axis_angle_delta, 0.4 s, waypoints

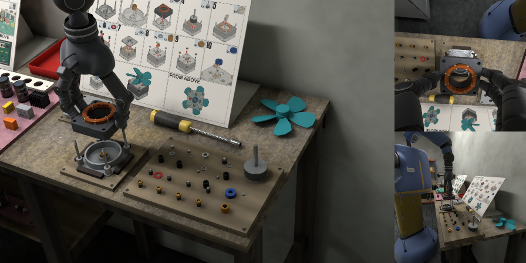R 618 18 109, -1 0 -100, -85 53 1, 82, tips 0 -52 176, 15 52 178, -15 52 178. Camera 787 -917 766, 2 79 -62, 99 -9 -7

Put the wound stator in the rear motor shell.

position: 0.1 0.0 -0.3; rotation: 0.25 -0.97 -0.03 0.2; gripper: 6.7; thumb: 0.0 3.0 -0.5; index: 0.0 -2.4 -0.3; middle: 0.0 -2.4 -0.3
